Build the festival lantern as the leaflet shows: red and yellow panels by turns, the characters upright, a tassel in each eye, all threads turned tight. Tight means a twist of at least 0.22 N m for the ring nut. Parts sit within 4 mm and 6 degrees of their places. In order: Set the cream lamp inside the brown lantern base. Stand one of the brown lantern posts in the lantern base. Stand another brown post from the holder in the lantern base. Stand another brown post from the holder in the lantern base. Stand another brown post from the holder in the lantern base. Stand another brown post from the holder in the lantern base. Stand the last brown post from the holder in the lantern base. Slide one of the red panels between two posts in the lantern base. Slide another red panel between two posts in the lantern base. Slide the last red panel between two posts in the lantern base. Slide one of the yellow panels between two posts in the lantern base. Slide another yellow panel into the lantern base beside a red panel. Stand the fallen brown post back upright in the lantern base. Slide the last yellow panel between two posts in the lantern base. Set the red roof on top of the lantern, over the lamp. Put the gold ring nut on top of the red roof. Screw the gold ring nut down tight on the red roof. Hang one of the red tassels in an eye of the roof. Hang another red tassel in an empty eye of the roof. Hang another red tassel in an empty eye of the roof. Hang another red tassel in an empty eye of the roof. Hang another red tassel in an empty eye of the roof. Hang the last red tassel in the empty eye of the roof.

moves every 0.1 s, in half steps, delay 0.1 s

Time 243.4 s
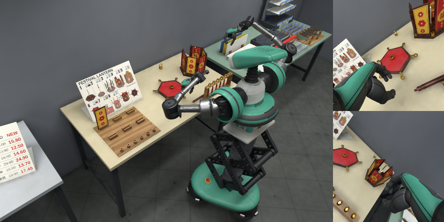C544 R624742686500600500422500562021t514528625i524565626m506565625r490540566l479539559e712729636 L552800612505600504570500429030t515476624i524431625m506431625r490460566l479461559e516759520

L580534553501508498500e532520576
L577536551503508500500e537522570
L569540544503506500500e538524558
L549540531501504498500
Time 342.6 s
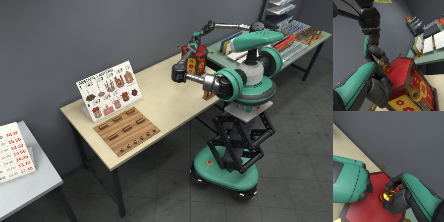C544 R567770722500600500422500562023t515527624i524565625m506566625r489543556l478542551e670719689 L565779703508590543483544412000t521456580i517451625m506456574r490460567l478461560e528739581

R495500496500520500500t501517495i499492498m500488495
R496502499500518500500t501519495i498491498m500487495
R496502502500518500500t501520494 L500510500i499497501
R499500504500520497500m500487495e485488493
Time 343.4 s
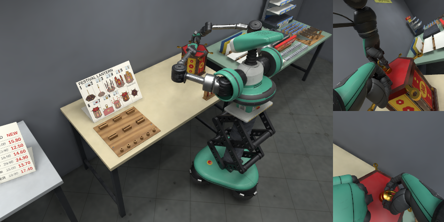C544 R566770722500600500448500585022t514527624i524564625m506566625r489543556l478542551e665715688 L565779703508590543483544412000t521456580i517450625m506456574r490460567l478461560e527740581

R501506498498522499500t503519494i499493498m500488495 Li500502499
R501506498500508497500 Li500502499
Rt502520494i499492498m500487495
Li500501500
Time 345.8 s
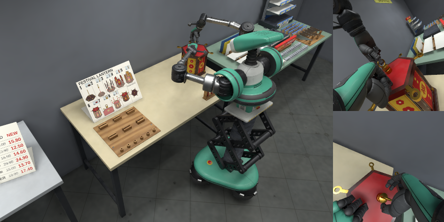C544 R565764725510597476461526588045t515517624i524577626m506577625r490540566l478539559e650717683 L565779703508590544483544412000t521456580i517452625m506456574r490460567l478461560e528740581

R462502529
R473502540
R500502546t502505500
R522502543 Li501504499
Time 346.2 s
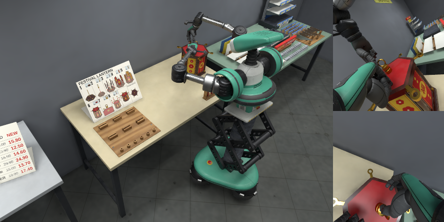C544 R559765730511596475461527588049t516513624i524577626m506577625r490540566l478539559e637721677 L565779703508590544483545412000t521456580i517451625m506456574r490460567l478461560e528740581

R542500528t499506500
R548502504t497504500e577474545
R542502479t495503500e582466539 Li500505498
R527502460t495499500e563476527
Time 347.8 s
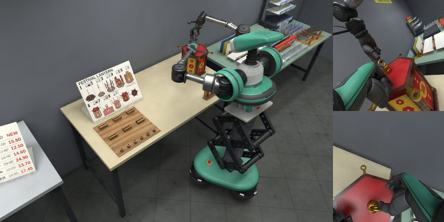C544 R567765734511596476462527589041t521521624i524577626m506577625r490540566l478539559e643720681 L565779703509589544483545412000t521456580i517452625m506456574r490460567l478461560e528740581

R493502454t494496500e519482505
R470500464t497493501
R456500485t500492501
R451500507t503492502
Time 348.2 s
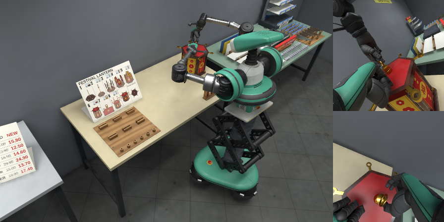C544 R565765727511596476462527588041t509521623i524577626m506577625r490540566l478539559e649717683 L566779703508590544483545412000t521456580i517453624m506456574r490460567l478461560e528740581

R462500526t507496501
R479498540t510502501
R508500545t508508500 Li501505498
R530502536t503510500
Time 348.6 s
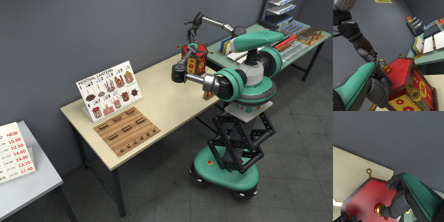C544 R559765732511596475461527588054t517508625i524577626m506577625r490540566l478539559e635722676 L565779703508589544483545412000t521456580i517451625m506456574r490460567l478461560e528740581

R546502516t499510500
R547502492t496507500 Li501507497
R535502469t493504500e575472534 Li501506498
R513502457t492500500
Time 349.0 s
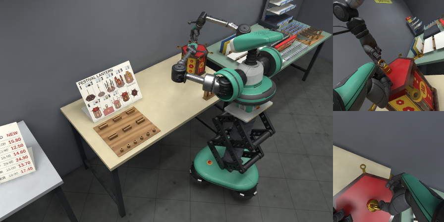C544 R567765733511596476462527589040t520522624i524577626m506577625r490540566l478539559e645720682 L565779703509589544483545412000t521456580i517452624m506456574r490460567l478461560e528740581

R486502456t494495500
R465502467t497493500 Li501505498
R453500491t500491500
R453498511t504492501
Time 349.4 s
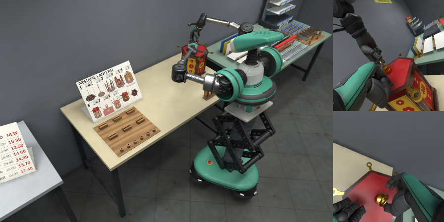C544 R564766727511596476462527588042t508520623i524577626m506577625r490540566l478539559e648717683 L566779703508590544483545412000t521456580i517453624m506456574r490460567l478461560e528740581

R465498531t508497501 Li501504498
R484498543t510504501 Li501505498
R514500544t507509500 Li501507497
R536502531t503511500 Li501507498
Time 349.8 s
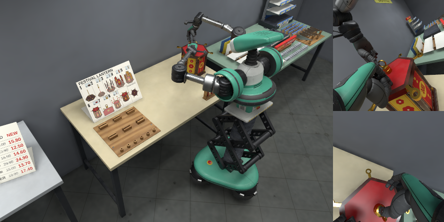C544 R559766732511596475461527588053t517509625i524577626m506577625r490540566l478539559e634722676 L565779703508589544483545412000t521456580i517451625m506456574r490460567l478461560e528740581

R548502510t499510499
R547502486t496506499e586470542 Li501507497
R530502465t493503499 Li501506497
R506502454t493498500 Li501506497
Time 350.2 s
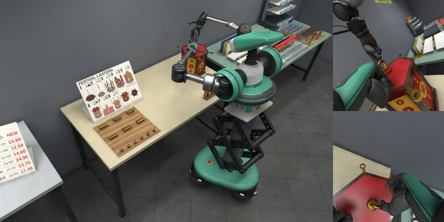C544 R568766733511596476462526589039t520523623i524577626m506577625r490540566l478539559e646719682 L565779704508589544483545412000t521456580i517453624m506456574r490460567l478461560e528740581

R480502461t494494501 Li501507497
R464502474t497492502
R470502486t501491502 Li501508497
Rt505493501
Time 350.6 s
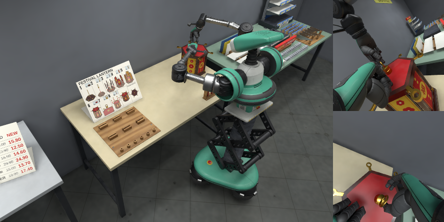C544 R564766727511596476462527588043t508519624i524577626m506577625r490540566l478539559e648718683 L566779704508590544483545412000t521456580i517453624m506456574r490460567l478461560e528740581

Rt507496501 Li502509496
Rt507499500 Li502511495
Rt507501500
Rt507502500 Li501511495
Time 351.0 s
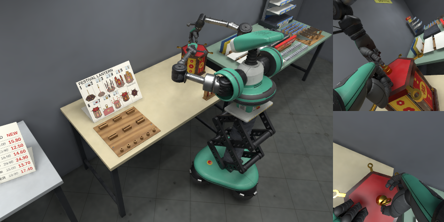C544 R564766726511596476461527588049t511513625i524577626m506577625r490540566l478539559e646718682 L565779703508589544483545412000t521456580i518455624m506456574r490460567l478461560e528740581

Rt506503500
Rt506504500 Li500507496
Rt505505500 Li500507496
Li500505497
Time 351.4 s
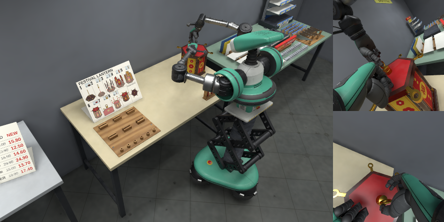C544 R564766726511596476461527588048t516514625i524577626m506577625r490540566l478539559e646718682 L566779703509589544483545412000t521456580i518459622m506456574r490460567l478461560e528740581

Rt503505500
hold
Rt502505499
hold
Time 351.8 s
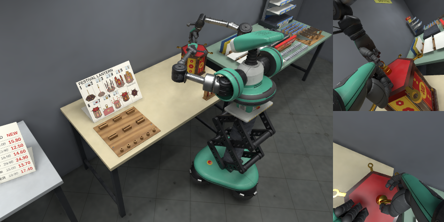C544 R563766726511596476461527588047t517515625i524577626m506577625r490540566l478539559e646718682 L566779703509590544483545412000t521456580i518458622m506456574r490460567l478461560e528740581

Rt501505499
Li501506497
R496488502
R498468503t501504500
R499456502505496504500t501504500
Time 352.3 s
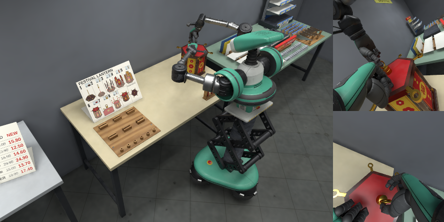C544 R563766726511596476461527588046t516516624i524577626m506577625r490540566l478539559e646718682 L565779703508590544483545412000t521456580i519458622m506456574r490460567l478461560e528739581

R500462500517486508500t500504500 Li501509496
R507476491526466515500t498499500e573474524 Li500506497
R520486475528442522500t498497500e612484535
R524498470523422523500e618506534 Li502507496
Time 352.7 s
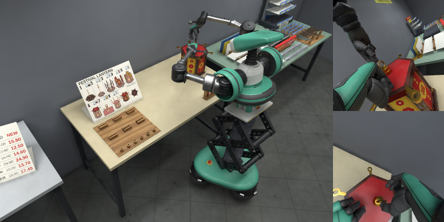C544 R563758726508599488450515585042t516520624i524577626m506577625r490540566l478539559e653713683 L566779703509590544483545412000t521457580i519461621m506456574r490460567l478461560e528740581

R514508483512408514500e572534528 Li501505498
R501524496503400505500e524554521
R495534503499398502500e494560513 Li502505497
R496540505499400502500 L497514500i500501499
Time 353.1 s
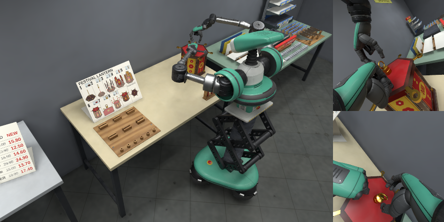C544 R566759722501600501408500539045t515517624i524577626m506577625r490540566l478539559e669718689 L566779703508590544483544412000t521457581i519460621m506456574r490460567l478461560e528740581

R499540504499400502500
R498538503500404500500t500505500i500494500m500495500 Li500502499
R496534502502416501500t500510500i500489500m500489500 Li500502499
R497524500502440501500t500511500i500487500m500488500
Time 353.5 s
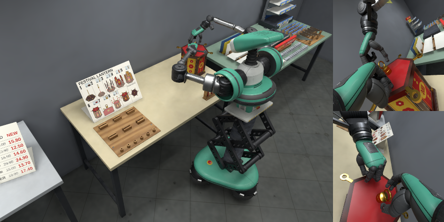C544 R566768722501600500405501469042t515518624i524576626m506576625r490540566l478539559e658730689 L566779703508590544483544412000t521456580i519460621m506456574r490460567l478461560e527740581

R499512502500470500500t500510500i499494500m500495500 Li499501500
R500504503500504500500t500497500i499495500m500495500
R500504503501534498500t500508497i499495498m500496498r500500499e561496525
R500506503501554498500t502520494i499491497m499491496r500500497l501500497 Li498498500
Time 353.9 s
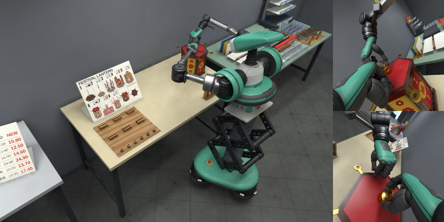C544 R566771722500600500417500445026t515525625i524566626m506566626r490540566l478539559e647732685 L566779703509590543483544412000t521456580i518460622m506456574r490460567l478461560e528740581

R502504501500568500500t504530490i498488495m499488494 Li498498500
R502506501499582502500t505527491i498489496r500500497 Li498497500
R502510501497592500500t505519495i499491498m500490497r500500497l501501498e568466510 Li497496501
R502512501498596499500t505509498i500495499m500491497l501501498e546452500 Li497496501
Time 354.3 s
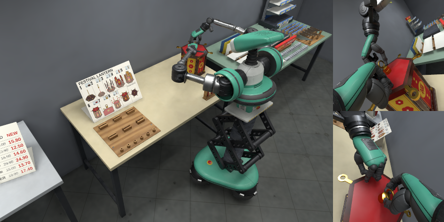C544 R566770722500600501400500491016t513532622i523561624m506564624r490540563l479539557e664730691 L566779703508590543483544412000t521457581i518458622m506456574r490460567l478461560e528739581

R502514501498598499500t506503500i500499500m500493498r500501498l500501498e521448493 Li497495501
R503516502498598499500t507499501i500502501m499495499 Li497495501
R505516504498598499500t503500500i500501500m499497500r500501500l500500501 Li496494501
R506518505500598497500r500500501
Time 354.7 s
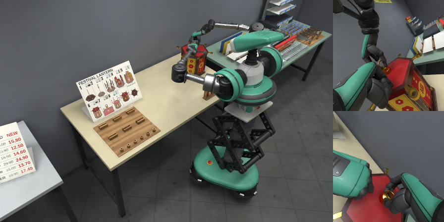C544 R565769722500600500413500549015t514532623i523559624m507564624r490541560l479540554e669719689 L565779703509590543483544412000t521457581i518457623m506456574r490460567l478461560e528739581

R509518507500586497500t499500500e452472480 Li496494501
R511516509500550497500r500500501e469486488 Li496494501
R511516506498518496500e487500497 Li496493501
Rl500500501e497502500 Li497495501
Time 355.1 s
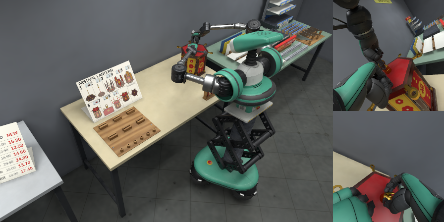C544 R565769722498600501458498591017t516532623i524560624m507567625r490541561l479540555e661714686 L565779703509590543483544412000t521457581i518455623m506456574r490460567l478461560e527740581

Li496495501
Rr500500501
R504516501498492496500i500501500m500495499 Li496495501
R504516501497466498500t499495501i500506501m499500500r500500502l500499501 Li496494501
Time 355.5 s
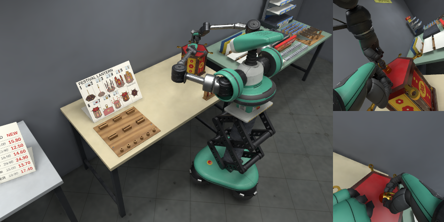C544 R565769722499600501459499591017t516532623i524560624m507567625r490541562l479540556e661713686 L565779703509590543483544412000t521457581i517454624m506456574r490460567l478461560e527740581

R504516501498444499500t499488501i501513501m500507500l500499503
R504514501497440500500t499486501i501515501m500510501r500499503
R500512500497436500500t499489500i500511500m501511502r499500502e531524512 Li496493502
R499502502499426502500t500495500i499505500r500500502e527526511
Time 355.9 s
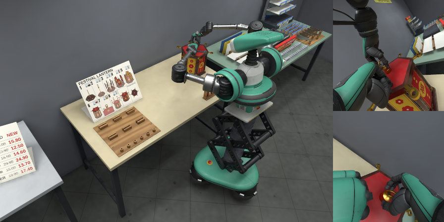C544 R566770722500600501437499577031t515524624i524569625m506570624r490541564l478539558e667717689 L566779703508590543483544412000t521457580i517454624m506456574r490460567l478461560e527740581

R499498502502416501500m500502500r500500501 Li496493502
R500498503502412501500
R499498507499412502500m500499500
R499500504499410502500 Li497498500
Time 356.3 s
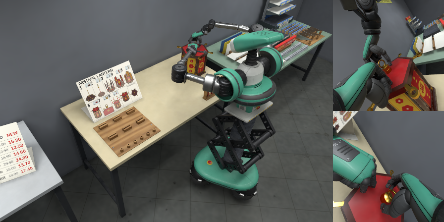C544 R566771722501600501403500525046t515516624i523577625m506578625r490540566l478539559e669724691 L565779703508590543483544412000t521456580i517449626m506456574r490460567l478461560e527740581

R498500503502414501500t500505500i500496500m500496500 Li497499500
R498500503502424501500t500510500i500490500m500491500 Li497500500
R498500503502432501500t500511500i500488500m500488500 Li497500500
R499502502502448501500t500499500
